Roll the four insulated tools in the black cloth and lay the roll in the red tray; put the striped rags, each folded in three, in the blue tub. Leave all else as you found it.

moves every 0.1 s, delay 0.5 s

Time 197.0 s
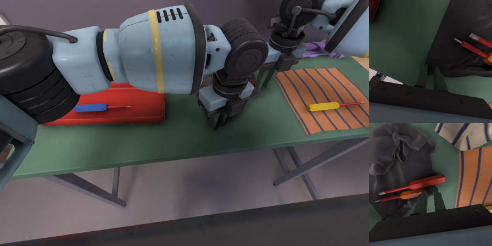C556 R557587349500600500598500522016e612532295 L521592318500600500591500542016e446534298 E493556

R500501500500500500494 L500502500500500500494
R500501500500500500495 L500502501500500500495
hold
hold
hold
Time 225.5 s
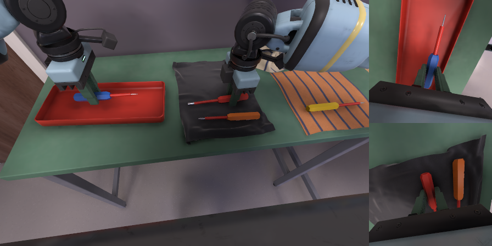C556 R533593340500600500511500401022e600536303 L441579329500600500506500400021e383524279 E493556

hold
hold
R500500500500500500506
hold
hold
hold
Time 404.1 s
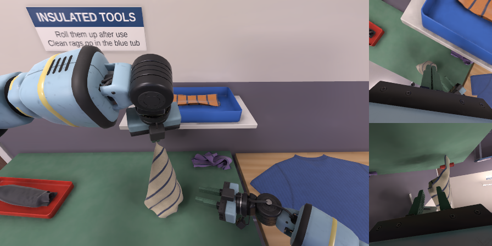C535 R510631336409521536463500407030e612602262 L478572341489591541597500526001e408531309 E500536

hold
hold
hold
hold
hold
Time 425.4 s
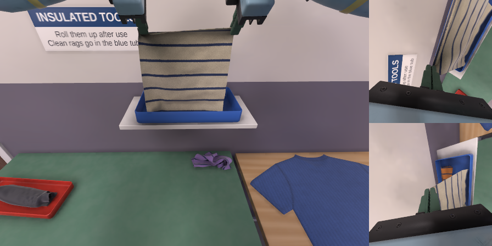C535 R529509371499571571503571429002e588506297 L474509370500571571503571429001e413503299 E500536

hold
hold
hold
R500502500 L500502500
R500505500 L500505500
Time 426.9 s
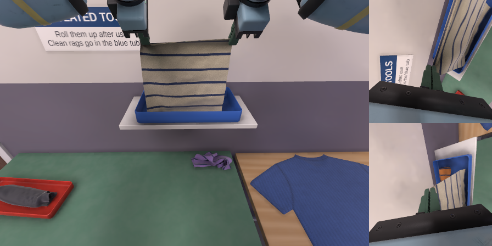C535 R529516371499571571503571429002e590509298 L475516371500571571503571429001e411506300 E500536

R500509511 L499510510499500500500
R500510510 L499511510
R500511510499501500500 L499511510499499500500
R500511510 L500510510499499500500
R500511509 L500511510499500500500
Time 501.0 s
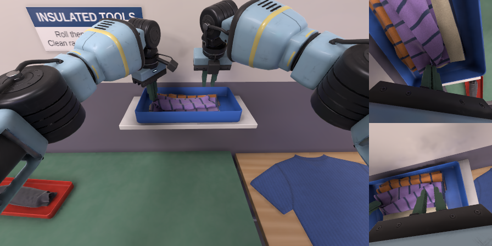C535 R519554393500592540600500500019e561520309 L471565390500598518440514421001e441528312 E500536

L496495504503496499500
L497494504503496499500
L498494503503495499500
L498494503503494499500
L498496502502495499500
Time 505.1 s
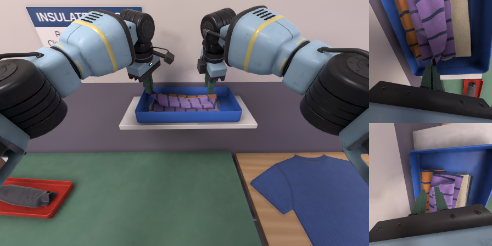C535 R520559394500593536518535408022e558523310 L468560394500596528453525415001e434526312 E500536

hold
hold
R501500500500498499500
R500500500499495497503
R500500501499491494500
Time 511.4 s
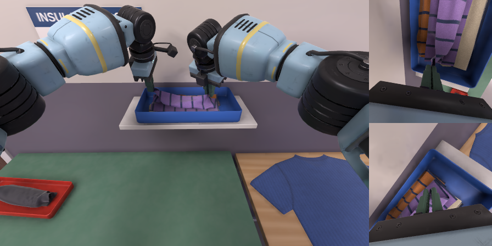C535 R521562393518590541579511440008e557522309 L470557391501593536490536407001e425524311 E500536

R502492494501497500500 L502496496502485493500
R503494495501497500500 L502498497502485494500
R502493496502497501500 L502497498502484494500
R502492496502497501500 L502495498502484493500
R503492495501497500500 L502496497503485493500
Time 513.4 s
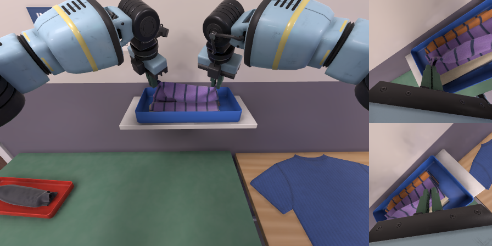C535 R525552386510586550588516454008e574515305 L473551387500588547571533438001e419521309 E500536

R500499496500500501500 L500499496499487490500
R501499496 L500499496500487489500
R501499496 L500499496500487489500
R500498496 L500499495500487490500
R500498495 L500499495499487490500
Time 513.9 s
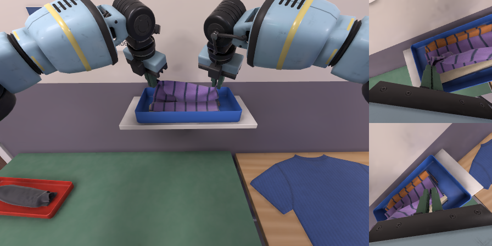C535 R525551384510586551588516455008e576514305 L473550385504588547585522452001e416521308 E500536

R500498495 L500499496499486490500
R500499496 L500499496499486490500e492499497
R500499496501500501500 L500500496500487490500
R500499495 L500500496499487489500
R500499495 L500500496499487489500
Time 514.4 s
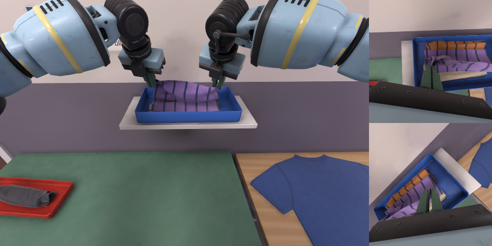C535 R525550382509586551588517455008e578513304 L473549382510587548597503474001e412522308 E500536

R500500496 L500500495498487490500
R501500496 L499501495498487490500
R501501495 L500501495498487490500
R500501495 L500501496498487489500
R500502495 L500501496497488489500
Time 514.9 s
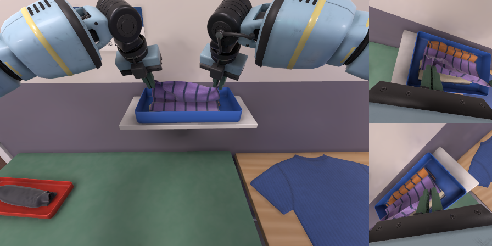C535 R525549379508585552587519455008e580513303 L473549380515586549599483499001e408523307 E500536

R500502495 L499502495496488490500
R500502495500499501500 L499503495497487490500
R501501495 L499502495497487490500e492502496
R501502495 L499502495497487489500e492501496
R501502495 L500502495497487489500
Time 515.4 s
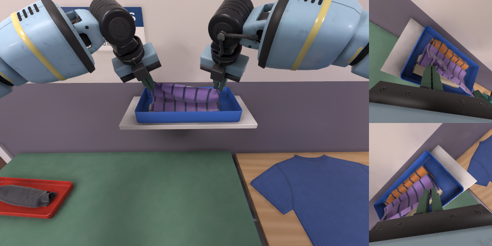C535 R525549377508585552587519455008e582512302 L473549377520585549591465524001e404525306 E500536

R501504495 L499504496497488490500
R501502495 L498502496497488490500
R501501495 L499502496497487490500
R501501495 L499502496497488491500
R501500497 L499501497498491493500
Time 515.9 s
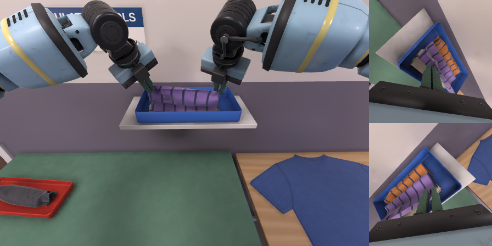C535 R525550375507585552588520456008e584512302 L473551375526583549574450546001e400527305 E500536

R501500498 L498501498498494495500
hold
L499500500500498500500
hold
hold
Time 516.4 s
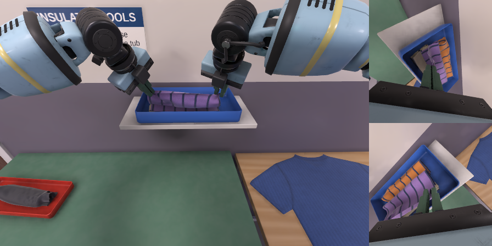C535 R525552372507585552588520456008e586512301 L473552372530581550552442563001e396530304 E500536

R501501501499500500500 L499502501
R501504501 L499504501
R500507501 L500507502
R500509502499501500500 L501509502
R500510503498501500500 L502510502
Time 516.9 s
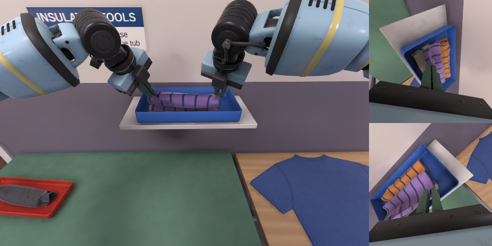C535 R525552371507585552588520456008e586512301 L473552371531581550547441566001e395531303 E500536

R500510504498500500500 L502510503499501500500
R500509506498500500500 L501509505497501500500
R500508507497500500500 L500508506497500500500
R500507508497500500500 L500508507497500501500
R500507508497500500500 L500508508497501501500
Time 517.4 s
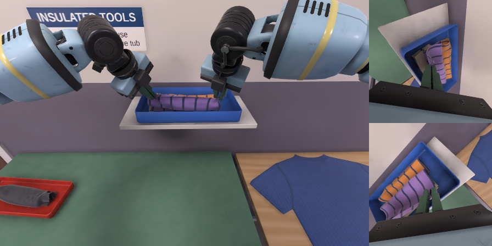C535 R525555372507586550587519455008e586514302 L474555372531581550547441566001e395532304 E500536

R500506508497500500500 L500506508497501500500
R500504509497500500500 L500504508497500500500
R499502510497500500500 L499503507497500500500
R499503510497500500500 L499503507497500500500
R500503510497500500500 L500503508497500500500
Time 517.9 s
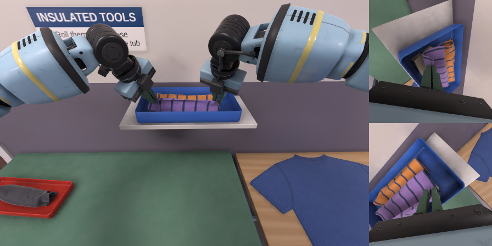C535 R525559376507589546587517454008e583517304 L474560375531583546548445568001e397534305 E500536

R500503510497500500500 L500503509497500500500
R500502510497500500500 L500503509497501501500
R500503510497500499500 L500503507496501501500
R500503510497501499500 L500503506497500500500
R500503510497501500500 L500503506497500500500
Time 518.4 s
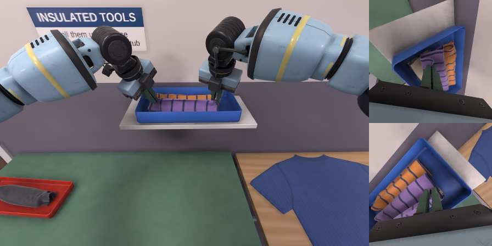C535 R525562381506591540587514453008e578519306 L474562379531586541549449571001e401535307 E500536

R500503509497500500500 L499504507497500500500
R500503509498500500500 L500504507497500500500
R499503507499500500500 L500504505498500500500e507497502
R500502504499500500500 L500502503499500500500e504497501
R500501502 Le502498501
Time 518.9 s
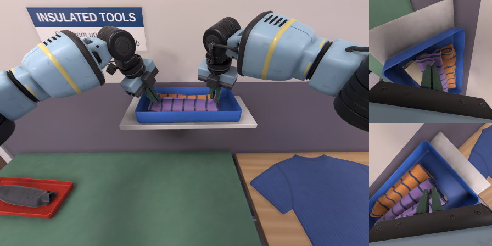C535 R525563386507594534587511452008e571521308 L474563384531588535550454573001e407535309 E500536

hold
R500500500
L499500500499500500500
hold
hold
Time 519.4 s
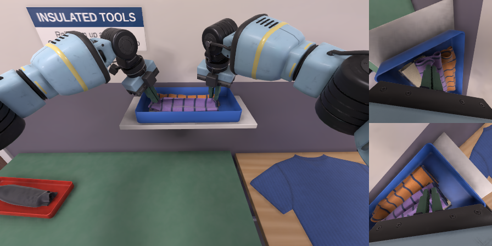C535 R525565390507595531587510452008e565523310 L474565386531590531550457575001e411535310 E500536

hold
R500500501500500500512 L500499501500500500514
R500499501500500500514 L500499502500500500516
R500499501 L500499503
R500498501 L500499502
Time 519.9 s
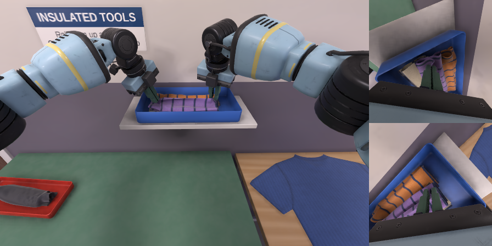C535 R525565390507595531587510452008e565523310 L474565386531590531550457575001e411535310 E500536

L500498501
R500498500 L500498501501500500500
R500496501502500500500 L499495503502500500500
R500492503504500500500 L498492505504500500500
R500489503504500500500 L498489504505499500500
R500487501504500500500 L498488502505499500500
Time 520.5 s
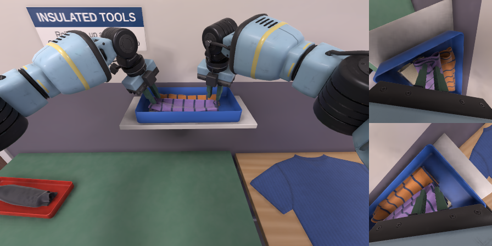C535 R525564390507595531587510452022e564523310 L474565387531590531550457575017e412534311 E500536

R500486499505500500500 L498486499505499500500
R500485497505500500500 L498485495505499500500
R500487496504500500500 L499486492504500500500
R500489495504499500500 L498488491504499500500
R500494497
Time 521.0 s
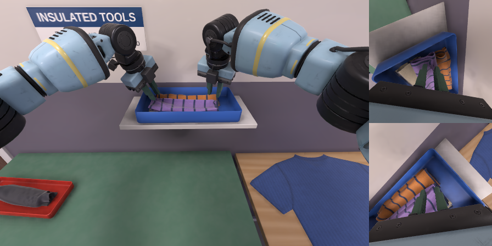C535 R525561391507593535587512452022e565522309 L474561389531588535550453573017e411533310 E500536

R500498499501500500500 L499498498
hold
hold
R501499498 L500499498501501500503
R501498495500500500505 L499498496501502501506
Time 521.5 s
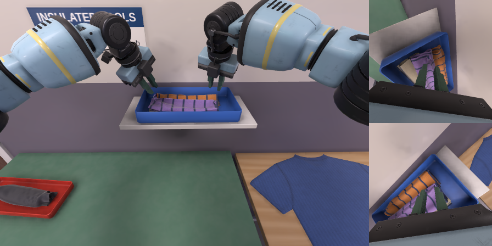C535 R525554390507590543587515454022e570518307 L473554386530585543549447570017e406531308 E500536

R502496491501499501500 L498496492501502502500
R502495488501499501510 L498494489502503503507
R503493484501499501500 L497492486502504505500
R503492480501498500506 L497491482503505506507
R504492478501498500500 L496491480503506507500e488490492
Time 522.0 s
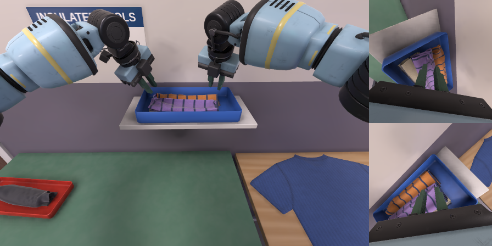C535 R525553389507590544587516454022e571517307 L472553385531584544549446569018e405531308 E500536

R504492477500498501506 L495492478502507507507
R505494476500497501500e521492490 L494493477502507507500
R507496476500496500505 L493496477502508507506
R508499476499495499500 L493498477501509507500
R508500476499495499506 L493499476500509508505
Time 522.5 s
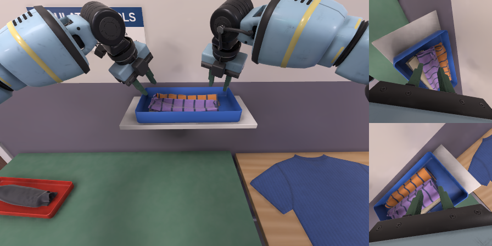C535 R526550382505589546588518456039e579515304 L471550378527585546557448563037e401529305 E500536

R507501475498495499500 L493500477500509508500
R508501475498494499505 L493500477501509507505
R508501476499494499500 L493500477501509507500
R508501476499495499506 L493500477500509507506e490494491
R508501475499495499500 L493501478500509507500
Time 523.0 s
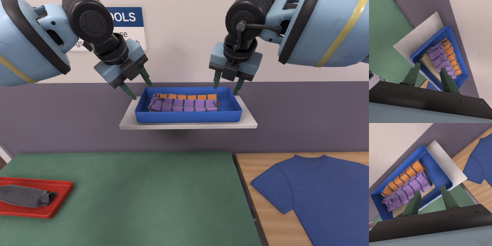C535 R529547368502588547591518462050e590511299 L467547366522586546572454552050e394525301 E500536

R508500475498495499505 L493501478500509507505
R508501476498495499500 L493501477500509507500
R508501476499495499505 L493500478500509507505
R507501477499495499500 L493500479500508507500
R507501479499495499503e513498488 L494500480500507507500
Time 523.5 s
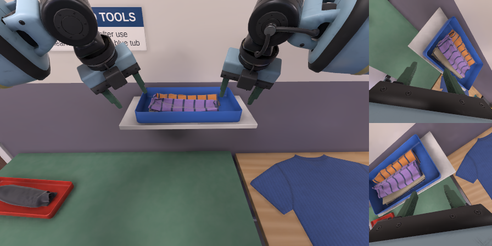C535 R533548355499589545594516471066e601511293 L463547353518588544585464538066e388524297 E500536

R506501482499496499500 L495501483500506506500
R505500485499497500500 L496501486500506504504
R503501490499498500500 L497501491500504503500
R502500494 L498500494500502502500
hold
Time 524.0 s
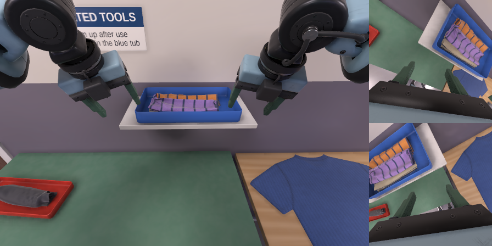C535 R537548342496590544597514480076e609512288 L459548341513589543594475523076e383522293 E500536

hold
hold
hold
hold
R500500500500499500500
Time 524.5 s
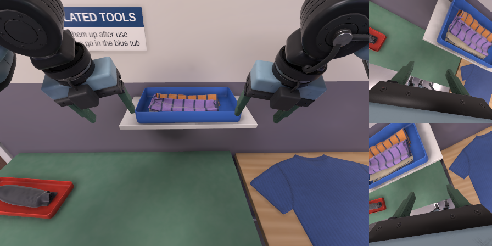C535 R540548335495590543598513485079e613512284 L457548335510590542597483514080e381522291 E500536

hold
hold
hold
hold
hold
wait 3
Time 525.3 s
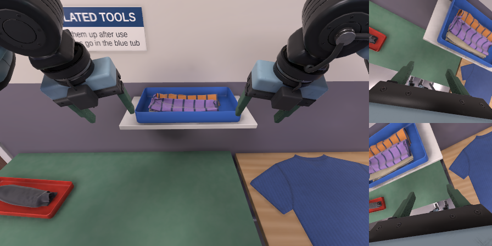C535 R540548335494590543598513486079e613512283 L457548334510590542597483514080e381522291 E500536

hold
hold
hold
hold
hold
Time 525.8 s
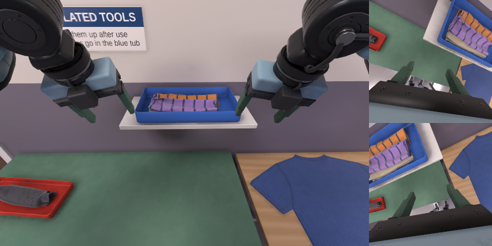C535 R540548335494590542598513486079e613512283 L457548334510590542597483514080e381522291 E500536

done
